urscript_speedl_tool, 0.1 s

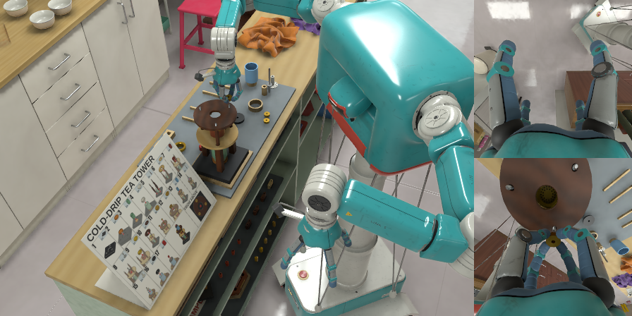R -77 1023 1217, 1 100 0, 40 0 91, 18, tips 0 -15 123, 16 0 122, 0 16 123, -16 0 123. L 124 905 561, 0 100 0, -34 0 94, 126, tips 0 73 123, 73 0 123, 0 -73 123, -73 0 123. Base. Camera 2118, -4 73 68, 100 5 0

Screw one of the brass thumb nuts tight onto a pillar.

speedl(in_tool([0.001, 0.013, 0.054, 0.05, 0.05, -0.01]), a=5) # right
rq_move(249) # right
set_thumb([0.000, 0.000, 0.000]) # right
set_index([0.000, 0.000, 0.000]) # right
set_middle([0.000, 0.000, 0.000]) # right
set_ring([0.000, 0.000, 0.000]) # right
speedl(in_tool([0.000, 0.000, 0.000, 0.00, 0.00, 0.00]), a=5) # left
rq_move(0) # left
set_thumb([0.000, 0.000, 0.000]) # left
set_index([0.000, 0.000, 0.000]) # left
set_middle([0.000, 0.000, 0.000]) # left
set_ring([0.000, 0.000, 0.000]) # left
set_base([0.000, 0.000, 0.00])
